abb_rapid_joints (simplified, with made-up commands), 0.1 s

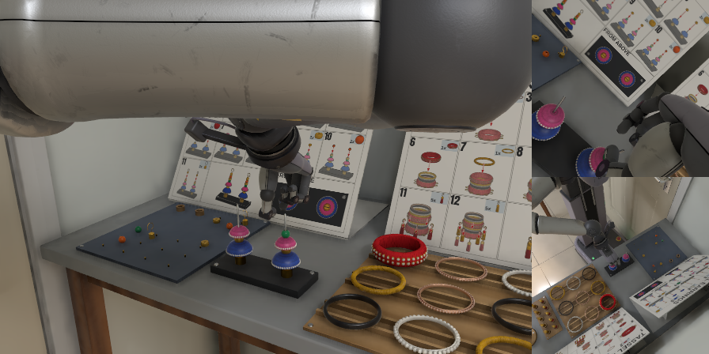R joints 92 81 74 131 47 56 -106, 444 -205 900, 2 14 -99, 99 -13 0, 9, tips 15 23 90, 15 54 92, 5 37 59, -8 34 53. Torso joints 769. Base. Camera -114 -461 1143, 86 42 -29, 43 -90 -3
MoveAbsJ [91.7,80.7,73.6,130.7,47.5,56.3,-105.7], v10, fine, tool0;
g_MoveTo 9.3;
Set_thumb [14.6,23.4,89.9];
Set_index [14.7,54.1,91.6];
Set_middle [5.2,36.5,59.1];
Set_ring [-8.1,33.9,52.8];
Set_torso [768.7];
Set_base [0.0,0.0,0.0];

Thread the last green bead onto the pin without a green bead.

MoveAbsJ [89.5,68.2,78.1,130.3,46.1,64.7,-96.0], v500, fine, tool0;
g_MoveTo 9.6;
Set_thumb [14.7,23.5,89.9];
Set_index [14.6,54.2,91.5];
Set_middle [5.2,36.5,62.1];
Set_ring [-8.2,33.3,54.2];
Set_base [0.1,-0.2,0.0];
